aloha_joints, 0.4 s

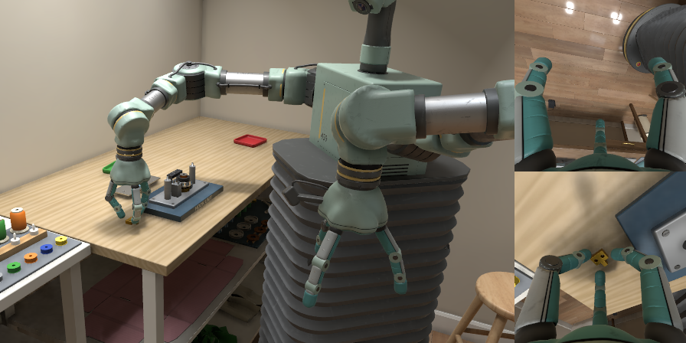R joints 90 26 -102 82 -116 93 45, 562 -143 25, 0 0 -100, -96 29 0, 36, tips 0 -24 147, 23 13 146, -24 13 147. L joints 15 112 -14 132 -100 93 -84, 281 428 175, 0 0 -100, 0 -100 0, 142, tips 0 82 147, 71 -41 147, -71 -41 147. Torso joints 305. Base. Camera 599 954 555, -29 -89 -35, -96 29 6
[0.264, 1.955, -0.238, 2.299, -1.746, 1.623, -1.457, 1.00, 0.000, 0.082, 0.147, 0.071, -0.041, 0.147, -0.071, -0.041, 0.147, 1.568, 0.459, -1.788, 1.437, -2.031, 1.617, 0.788, 0.25, 0.000, -0.024, 0.147, 0.023, 0.013, 0.146, -0.024, 0.013, 0.147, 0.305, 0.000, 0.000, 0.000]

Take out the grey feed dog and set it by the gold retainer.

[0.265, 1.955, -0.238, 2.300, -1.746, 1.623, -1.456, 1.00, 0.000, 0.082, 0.147, 0.071, -0.041, 0.147, -0.071, -0.041, 0.147, 1.724, 0.575, -1.764, 1.612, -1.991, 1.751, 0.870, 0.37, 0.000, -0.033, 0.147, 0.030, 0.017, 0.147, -0.030, 0.017, 0.147, 0.305, 0.000, 0.000, 0.000]
